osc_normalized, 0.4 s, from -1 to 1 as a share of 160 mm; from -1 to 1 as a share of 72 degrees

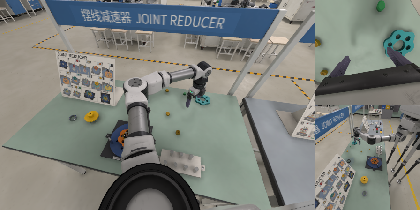R 736 -317 861, 0 0 -100, 56 -83 0, 110. Base. Head -9 49. Camera 247 -12 1420, 65 -10 -75, -15 -99 0

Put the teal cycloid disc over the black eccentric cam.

[0.203, -0.476, -0.081, -0.001, 0.001, 0.077, -1.00, 0.000, 0.000, 0.000, 0.000, 0.000]
